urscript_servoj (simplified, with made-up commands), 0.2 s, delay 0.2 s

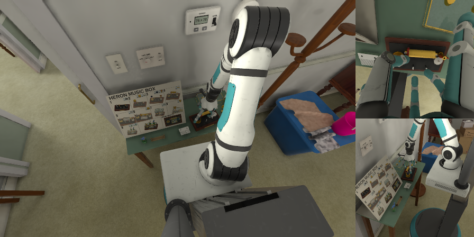R joints 18 32 128 0 19 111, 437 -121 112, 0 0 -100, -63 -77 0, 47, tips 0 -32 147, 111 -36 131, 19 25 147, -18 25 147, -112 -36 129. Torso joints 767. Camera 5 172 915, 46 -10 -88, -21 -98 0
servoj([0.3123, 0.5639, 2.2343, -0.0010, 0.3393, 1.9445])
rq_move(179)
set_thumb([0.000, -0.032, 0.147])
set_index([0.111, -0.036, 0.131])
set_middle([0.019, 0.025, 0.147])
set_ring([-0.018, 0.025, 0.147])
set_little([-0.112, -0.036, 0.129])
set_torso([0.767])

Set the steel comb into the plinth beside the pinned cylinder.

servoj([0.3105, 0.5002, 2.2830, -0.0014, 0.3545, 1.3984])
rq_move(126)
set_thumb([0.000, -0.049, 0.147])
set_index([0.113, -0.037, 0.129])
set_middle([0.028, 0.040, 0.147])
set_ring([-0.028, 0.040, 0.147])
set_little([-0.112, -0.037, 0.129])
